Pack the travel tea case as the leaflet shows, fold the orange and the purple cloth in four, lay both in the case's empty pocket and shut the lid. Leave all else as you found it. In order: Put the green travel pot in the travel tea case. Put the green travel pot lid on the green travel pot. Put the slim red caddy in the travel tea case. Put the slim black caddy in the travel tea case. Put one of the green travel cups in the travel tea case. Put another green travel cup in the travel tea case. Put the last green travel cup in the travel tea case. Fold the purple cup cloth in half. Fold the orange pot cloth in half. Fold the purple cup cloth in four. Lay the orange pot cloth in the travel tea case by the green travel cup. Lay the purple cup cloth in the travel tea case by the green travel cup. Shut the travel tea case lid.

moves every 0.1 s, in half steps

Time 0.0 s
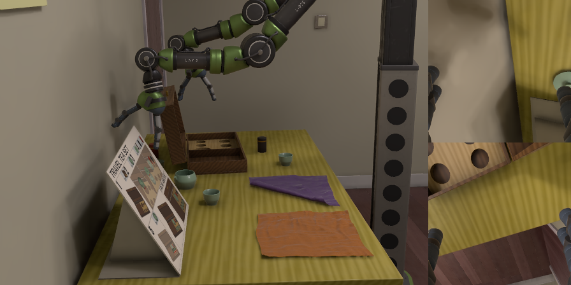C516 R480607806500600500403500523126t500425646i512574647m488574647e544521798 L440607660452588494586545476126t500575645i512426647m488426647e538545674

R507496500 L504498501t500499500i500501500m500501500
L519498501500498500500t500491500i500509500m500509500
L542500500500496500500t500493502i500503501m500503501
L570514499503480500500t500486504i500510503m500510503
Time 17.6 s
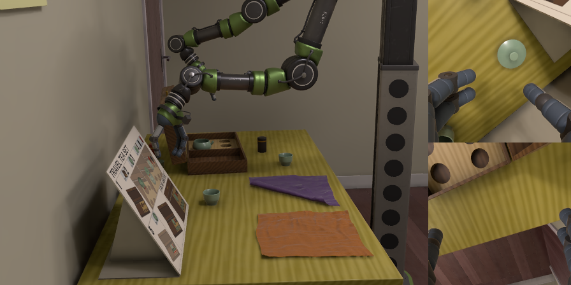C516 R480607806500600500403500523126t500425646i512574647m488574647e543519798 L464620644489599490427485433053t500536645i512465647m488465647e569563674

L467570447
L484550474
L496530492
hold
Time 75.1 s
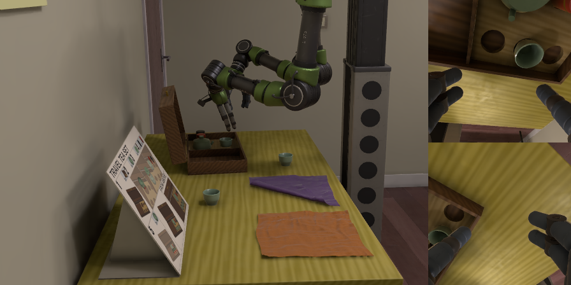C516 R524617802506599492573501569064t500459645i512540646m488540646e598580767 L512620747525595518473489596084t500551646i512450647m488450647e571580672

R557476319499464484500 L489472324484482518500
R561478320499464484500 L480482323483482520500
R566480323498466486500 L474490324480480520500
R572482325499466487500 L470496323480480520500
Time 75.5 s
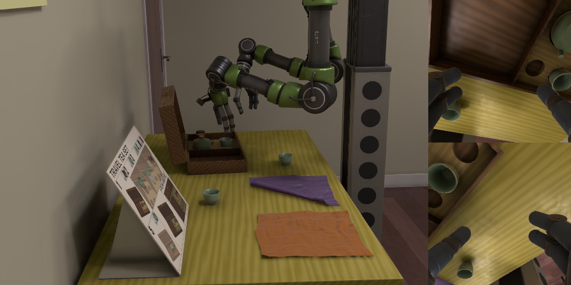C516 R533614775516599494558495581065t500459645i512540646m488540646e614577767 L508617721514598512465493593085t500551646i512449647m488450647e583581664

R577486326498466489500 L467502323479480522500
R581490327497468490500 L464510324476480522500
R585496327497468490500 L462518324475478524500
R587500328496470492500 L461524326472478524500
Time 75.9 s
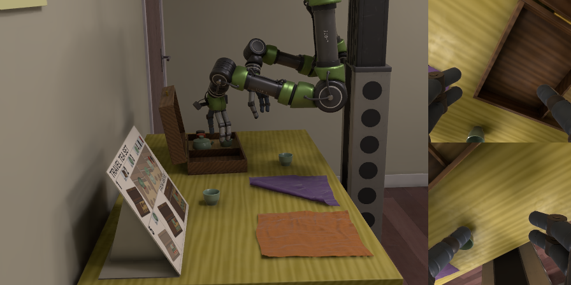C516 R545612749522598498543492590065t500459645i512541646m488540646e623573781 L503619694501600503455498589085t500551646i512449647m488450647e592580664

R589508330497470493500 L461528326474480523500
R590518331497470493500 L463528325473484520500
R588542341497472493500 L468520322479492515500
R580564355497474493500 L478510319487500508500
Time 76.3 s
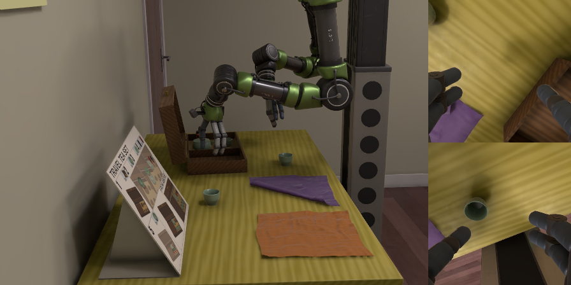C516 R558615725525597502528491595065t500459645i512541646m488540646e613575798 L497622668492599491448504586085t500551646i512449647m488450647e596579667

R560580393497482493500 L489496317497510500500
R540580430498488496500 L499488317506520495500
R521560464 L510492319514530488500
L516506331516534485500
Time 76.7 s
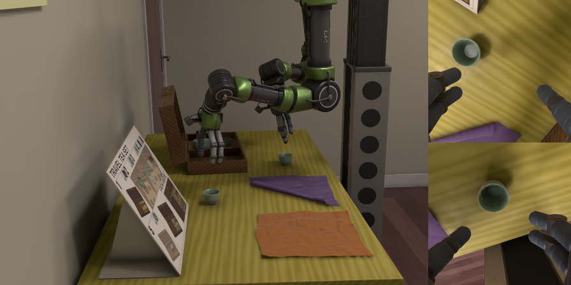C516 R564626714527596503522490597065t500459645i512541646m488540646e604577799 L497622641494600495457502590085t500552646i512449647m488450647e585581669

L518528370513530485500
L513544413509520487500
L507540456506512492500
hold
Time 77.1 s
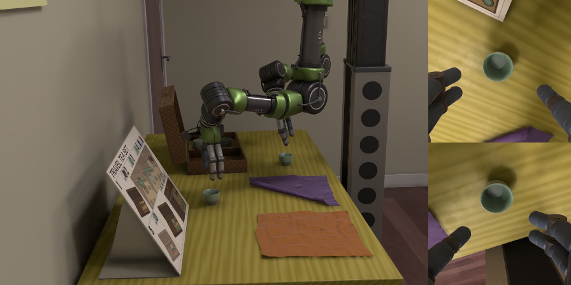C516 R564627713527596503521491597065t500459645i512541646m488540646e603577799 L498627627500600501467499594085t500552646i512449647m488450647e574580662

hold
hold
R502500501 L503500500
hold
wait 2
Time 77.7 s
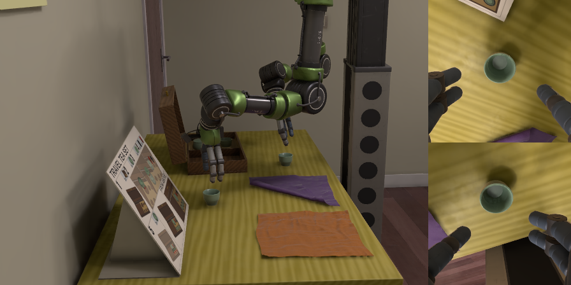C516 R564628713527596503522491597065t500459645i512541646m488540646e603577799 L499628627500600501468499595085t500552646i512449647m488450647e573580661

R498520503 L502518501499500502500t500492500i500507500m500508500
R494540505 L499538502t500488500i500511500m500512500
R493556507 L499554502t500488500i500511500m500512500
R494560505 L499560502t500498500i500501500m500501500
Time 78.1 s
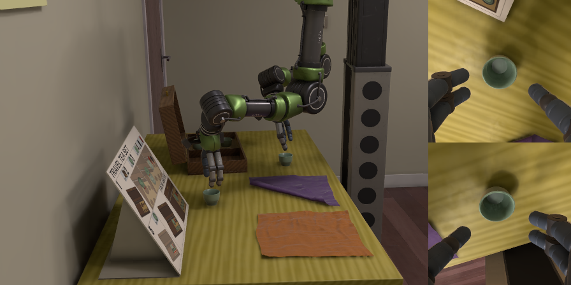C516 R563633714527596503521491597065t500459645i512541646m488540646e604577798 L498634627500600501468500595064t500541646i512459647m488461647e573580661

R496558505 L500558503t500494499i500505499m500505499
R498556503 L500554503t500499500i500501500m500501500
R499552502 L502548501t500493499i500505499m500506499
R502548501 L502544501t500499500i500503500m500501500
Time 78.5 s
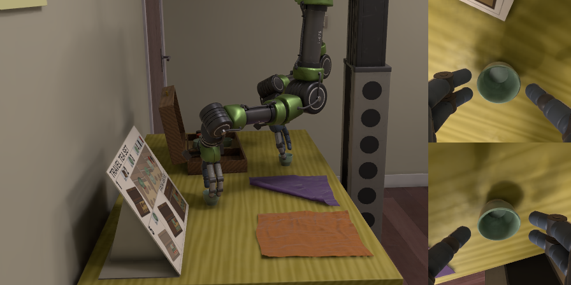C516 R563642714527596503521491597065t500459645i512541646m488540646e604577798 L498642627500600500468500595058t500537645i512462646m488463646e573580661

R502534501 L502530501t500496500i500504500m500503500
L502518501t500502500i500501500m500499500
hold
Lt500502500
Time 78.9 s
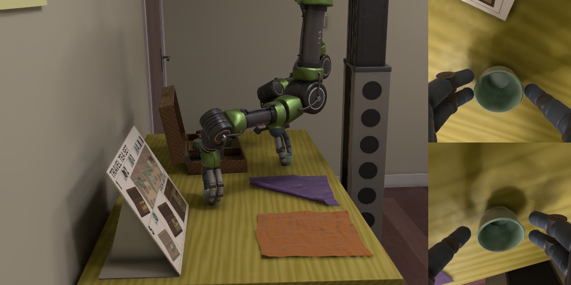C516 R563645714527596503522491597065t500459645i512541646m488540646e603577797 L498645627500600500468500595057t500538645i512463646m488463646e573580661

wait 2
Rt500505500i500495500m500495500 Lt500495500i500505500m500505500
hold
Rt500505500i500495500m500495500
Rt500505500i500495500m500495500 Lt500495500i500505500m500505500
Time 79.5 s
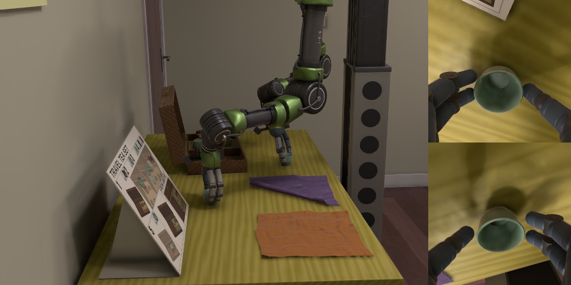C516 R563645714527596503522491597056t500463645i512536646m488536646e603577797 L498645627500600500468500595049t500534645i512467646m488467646e573580661

Rt500505500i500495500m500495500 Li500505500
Rt500505500i500495500m500495500 Lt500496500i500505500m500504500
Rt500505500i500495500m500495500 Lt500501500i500501500m500499500
Rt500505500i500495500m500495500 Lt500495499i500503499m500503499
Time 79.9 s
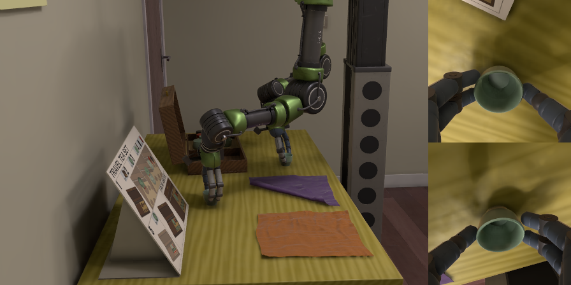C516 R563645714527596503522491597046t500468645i512531647m488532646e603577797 L498645627500600500468500595045t500531645i512470647m488469646e573580661

Rt500499500i500495500m500501500 Lt500490498i500506499m500507499
Rt500501500i500499500m500499500 Lt500486497i500509498m500510498
Rt500506499i500497499m500496499 Li500510498
Rt500512497i500494498m500491498 Lt500487497i500511498m500511498
Rt500514497i500491498m500489498 Lt500488497
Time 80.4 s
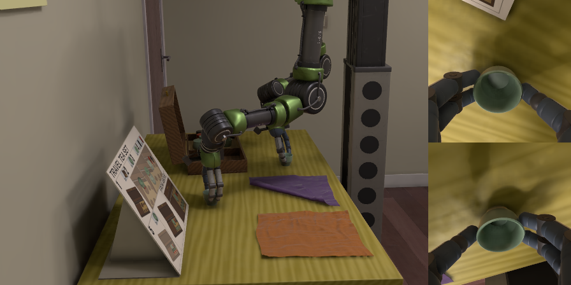C516 R563645714527596503522491597043t500470645i512529646m488531646e603577797 L498645627500600500468500595042t500529645i512471646m488470646e573580661

Rt500513497i500490498
Rm500489498
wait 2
R502480501 L502476501
R502456501 L503450502
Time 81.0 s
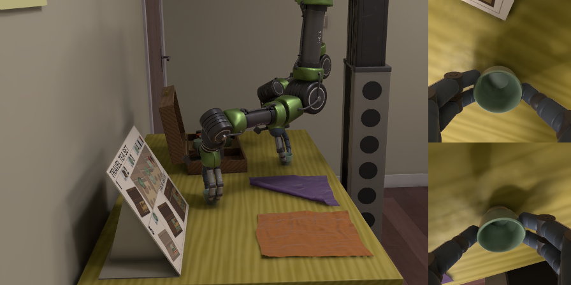C516 R563644714527596503521491597042t500471645i512529646m488531646e603577797 L498644627500600500468500595042t500529645i512471647m488470646e573580661

R498426503500502500500 L502416511
R491404509500504500500 L504394528497502500500
R472384522500510500500 L510398571495508504500
R451374536500518500500 L519416617495518504500
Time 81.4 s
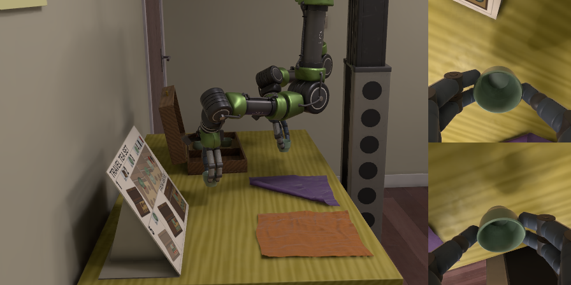C516 R560630715527596502524491597042t500471645i512529646m488531646e605577798 L498630632499600499470501595042t500529645i512471647m488470646e575581663

R423380555500528500500 L530442653498528503500
R401396572500536500500 L539462671500538500500
R385420584500542500500 L546480676502544497500
R372442592501546498500 L546492672504546495500
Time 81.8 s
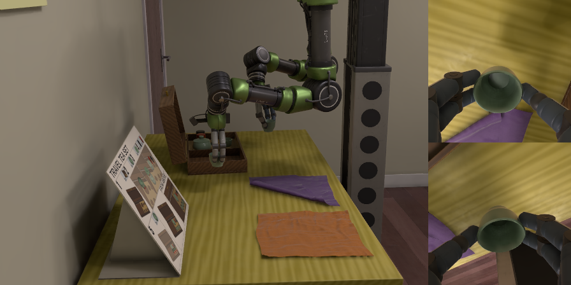C516 R546614725527596496541492591042t500471645i512529646m488531646e608577792 L504624657498600498488502599041t500529645i512471647m488470646e586581669

R366466596501550498500 L541500645504540495500
R361486597503550500500 L533502615505532496500
R363514598502550501500 L522504572504520498500
R368540594502546501500
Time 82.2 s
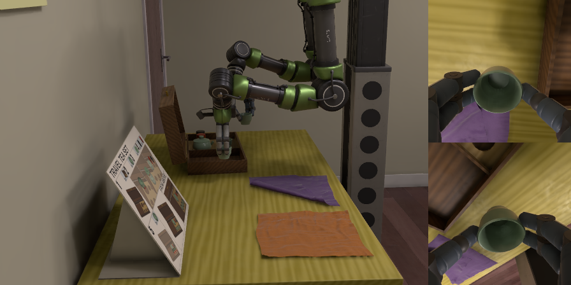C516 R525612739526596489563492577042t500471645i512529646m488531646e604579781 L508624674500600499504501600041t500529645i512471647m488470646e592580668

R388574580502540501500
R413600563502532501500
R445606542
R471594523502512501500
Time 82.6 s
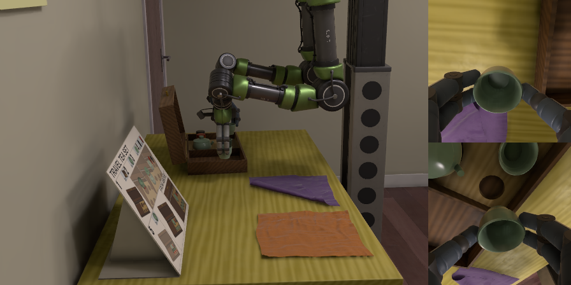C516 R512626749524596485575491566042t500471645i512529646m488531646e597580777 L508624676500600500506500600041t500529645i512471647m488470646e592580668

R487564511
hold
L502498501
hold
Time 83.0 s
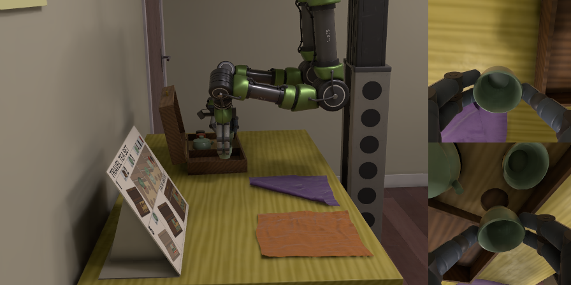C516 R511632750524596485576491564042t500471645i512529646m488531646e597580777 L509624676500600500506500600041t500529645i512471647m488470646e593580668

hold
R503500500
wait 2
R503514500
R501530498
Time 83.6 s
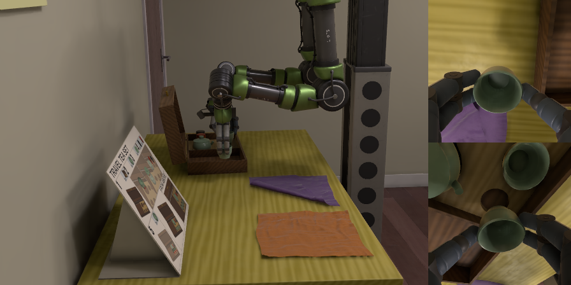C516 R511632750524596485576491564042t500471645i512529646m488531646e597580777 L509624676500600500506500600041t500529645i512471647m488470646e592580668

R500542500
R500544500
R502538501
R503534500
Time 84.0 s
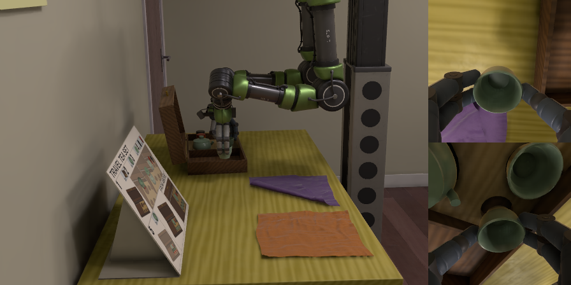C516 R510639749524596485576491564042t500471645i512529646m488531646e597580777 L508624676500600500506500600041t500529645i512471647m488470646e592580667

R503528500
R503526500
hold
R502510501
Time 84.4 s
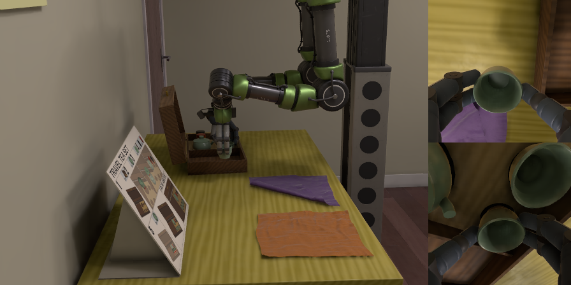C516 R511643749524596485576491564042t500471645i512529646m488531646e596580777 L509624676500600500506500600041t500529645i512471647m488470646e592580668

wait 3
Rt500506499i500495499m500494499
Rt500501500i500499500m500499500
Rt500498500i500502500m500502500
Rt500497500i500503500m500503500
Rt500497500i500504500m500504500
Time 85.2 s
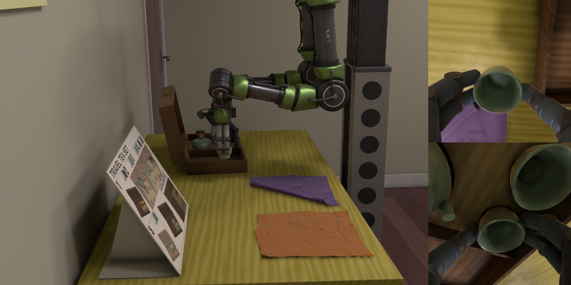C516 R511643750524596485576491564047t500468645i512531646m488533647e596580777 L508624676500600500506500600041t500529645i512471647m488470646e592580667

hold
Rt500498500m500501500
Rt500498500
R503490500i500501500
R503474500
R503454500
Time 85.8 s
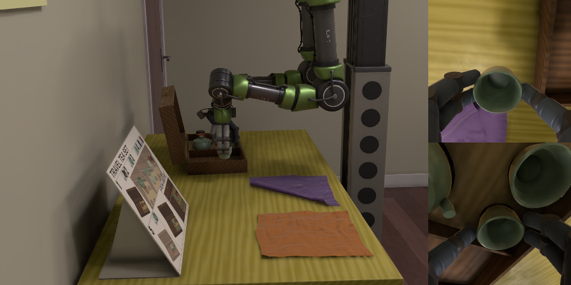C516 R511642750524596485576491564052t500465645i512534646m488534647e597580777 L508624676500600500506500600041t500529645i512471647m488470646e592580668

R502436501
R502428501
R502430501
R503444500
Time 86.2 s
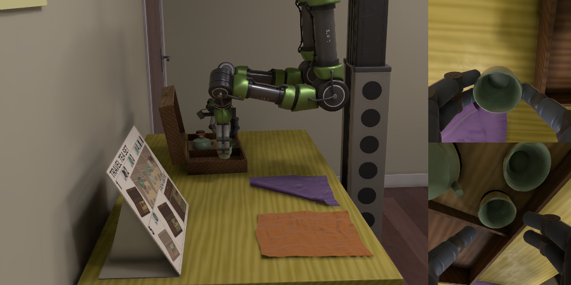C516 R511632750523596485576491564052t500465645i512534646m488534647e597580777 L508624676500600500506500600041t500529645i512471647m488470646e592580667

hold
R503482500
hold
hold
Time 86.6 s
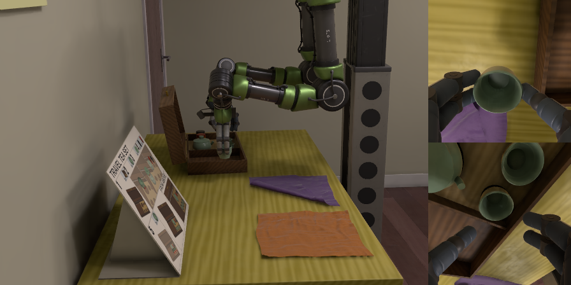C516 R511629750524596485576491564052t500465645i512534646m488534647e597580777 L508624676500600500506500600041t500529645i512471647m488470646e592580667

hold
hold
R511486513t500508500i500492500m500492500 L502496528500508500500
R523472526500498503500t500501500i500499500m500499500 L503490561500516500500
R551458539503490507500t500506499i500496499m500496499 L502484610500526500500
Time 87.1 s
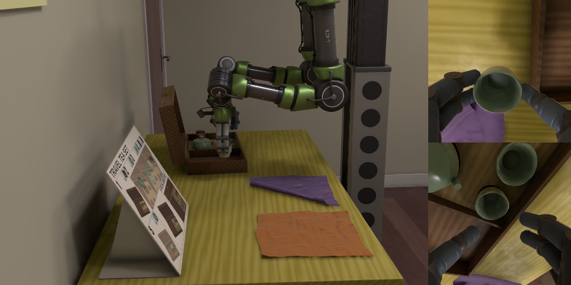C516 R512626752523596486576491565045t500469645i512531646m488531647e598580777 L508624680500600500510500600041t500529645i512471647m488470646e592580667

R581456541505480511500t500504500i500495500m500495500 L502480644500534500500
R615468529509466514500i500496500m500495500 L502478672500540500500
R636486510512456518500t500503501i500496501 L502478684502544501500
R642504491512452521500t500504500i500496500m500495500 L503478690502544501500
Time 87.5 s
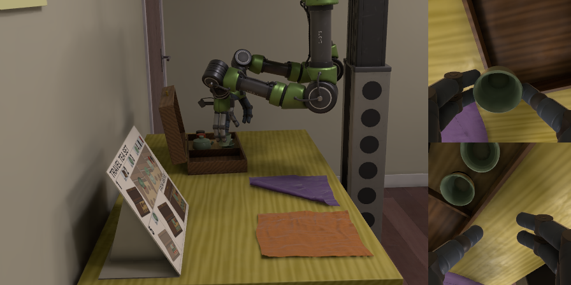C516 R528622756517598493564494576036t500473645i512526646m488526646e613577777 L508621705500600499530501595041t500529645i512471647m488470646e586581664

R636516480509452521500t500504500i500496500 L504480693502544501500
R614518479506458519500t500505499m500496499 L504482693503544500500
R588516480504468515500t500501500m500498500 L503484694503546500500
R554512487501480508500t500503499i500497499m500497499 L503488694503546500500
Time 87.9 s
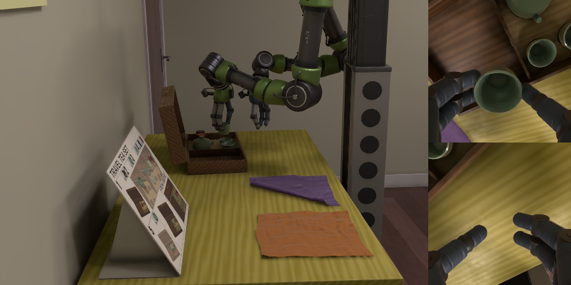C516 R545625753508600500547496588028t500477645i512523646m488522646e632569785 L508618734500600499551501586041t500529645i512471647m488470646e572580671

Rt500499500i500501500m500501500 L503492694501546498500
R512502497t500504499i500497499m500498499 L505498694501546498500
R504500498500498500500t500499501i500500501m500501501 L505508691503546500500
L506532680503542500500
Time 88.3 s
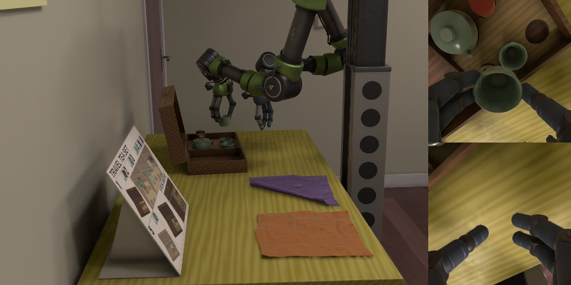C516 R547625752507600500545497589026t500478645i512522646m488522646e635567787 L509619763500600499570501571041t500529645i512471647m488470646e558576687

L506558660502538501500
L504574617502528501500
Rt500499500 L504578572502518501500
L503558534
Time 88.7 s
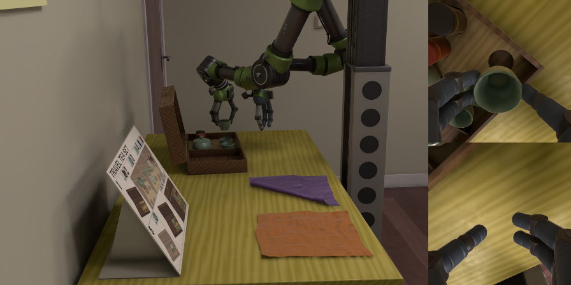C516 R547625753507600500544497589028t500477645i512522647m488523647e635567787 L509629781500600499580501560041t500529645i512471647m488470646e550568703

L502534511
hold
hold
hold
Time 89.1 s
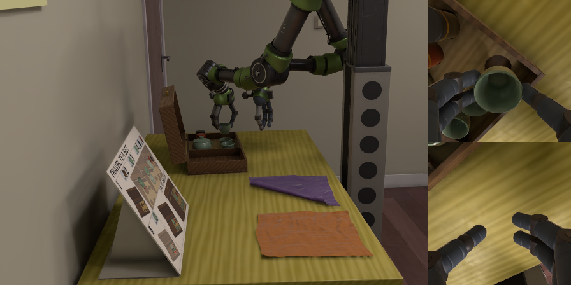C516 R547625752507600500544497589029t500476645i512522647m488523647e635567787 L509632782500600499580500560041t500529645i512471647m488470646e549567705

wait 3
R502500497
R502500494
L502500497
hold
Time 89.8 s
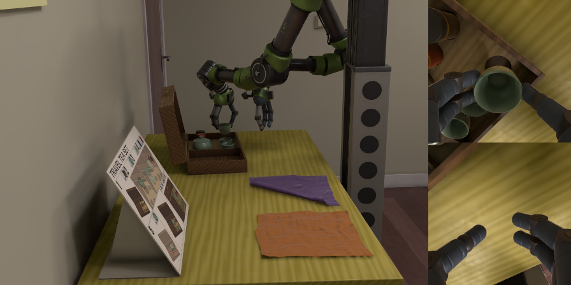C516 R547625752507600500545497589029t500476645i512522647m488523647e635567788 L509632782500600500580500560041t500529645i512471647m488470646e549567705

hold
L502498497
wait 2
L500514497
L500530497
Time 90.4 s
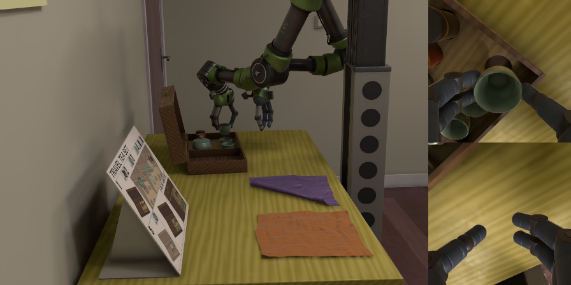C516 R547625752507600500545497589029t500476645i512522647m488523647e635567788 L509633782500600500580500560041t500529645i512471647m488470646e549567704

L500540497
L501540498
L501534498
L502530497
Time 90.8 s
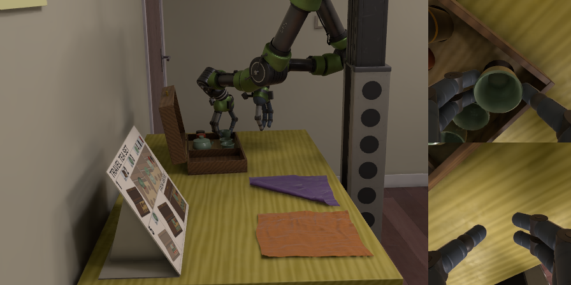C516 R547625752507600500545497589029t500476645i512522647m488523647e635567788 L509640782500600499580500560041t500529645i512471647m488470646e548566705

L502526497
L502524497
L501518498
hold
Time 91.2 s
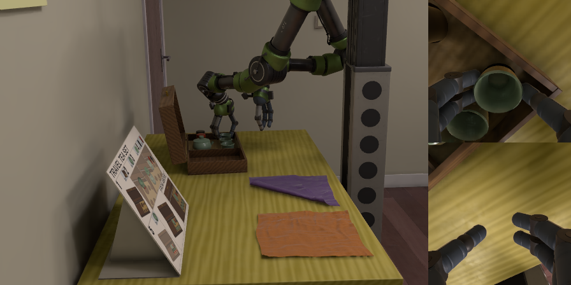C516 R547625752507600500545497589029t500476645i512522647m488523647e635567788 L509643782500600499580500560041t500529645i512471647m488470646e547566706

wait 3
Lt500491498i500509498m500508499
Lt500497500i500503500m500503500
Lt500501500i500499500m500499500
Lt500502500i500498500m500498500
Lt500503500i500497500m500497500
Lt500503500i500497500m500497500
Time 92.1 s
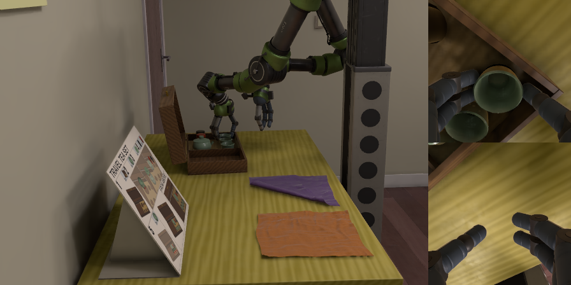C516 R547626752507600500545497589029t500476645i512522647m488523647e635567788 L509644782500600499580500560048t500533645i512468647m488467646e547566706

hold
Lt500502500i500498500m500499500
L501494498
L501480498
L501464498t500501500i500499500
L502444497
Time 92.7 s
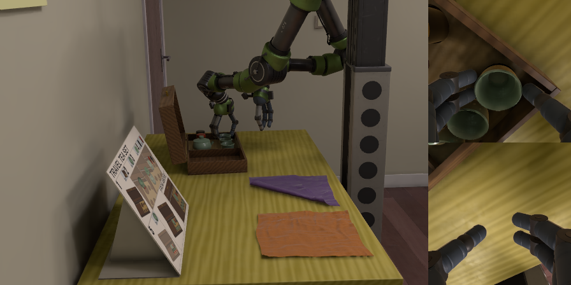C516 R547625752507600500545497589029t500476645i512522647m488523647e635567788 L509642782500600500580500560051t500534645i512466647m488466646e548566706

L502430497
L502428497
L501434498
L502454497
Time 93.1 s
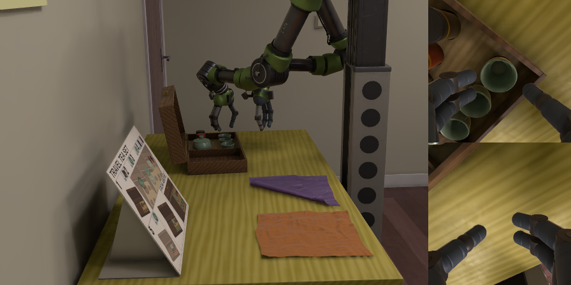C516 R547625752507600500545497589029t500476645i512522647m488523647e635567788 L509632782500600500580500560052t500535645i512466647m488466646e549567704

hold
hold
hold
hold
hold
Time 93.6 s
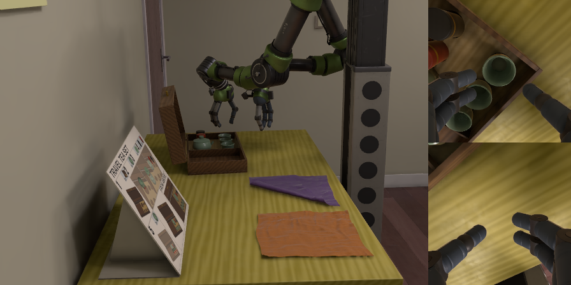C516 R547625752507600500545497589029t500476645i512522647m488523647e635567788 L509628781500600500580500560052t500535645i512466647m488466646e549567704

R501490498e502490501 L501490498e499490502
R501476498e502476501 L501476498e499476502
R501456498e502458501 L501456498e500458500
R502440497e502446501 L503440500e500446500
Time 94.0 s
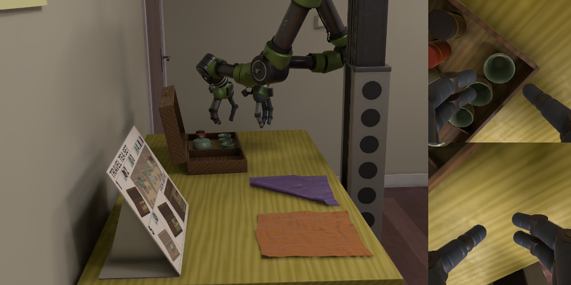C516 R547622752507600500545497589029t500476645i512522647m488523647e635565788 L509625782500600499580500560052t500535645i512466647m488466646e549565704

R502428497e502440501 L503428500e500440500
R504428498e502438501 L504428498e500440500
R504434498e500440500 L502432497e500440500
R501438498e500440500 L502438497e500440500
